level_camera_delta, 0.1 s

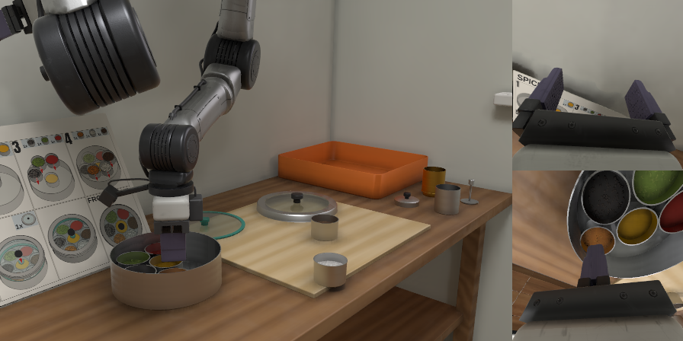R -133 345 804, 0 100 0, -13 0 99, 0. L -389 -11 932, -84 27 47, 46 -12 88, 94. Base. Camera 429, 0 25 97, 100 0 0

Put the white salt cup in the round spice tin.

R519464504497499509500 L500500500 B500500500
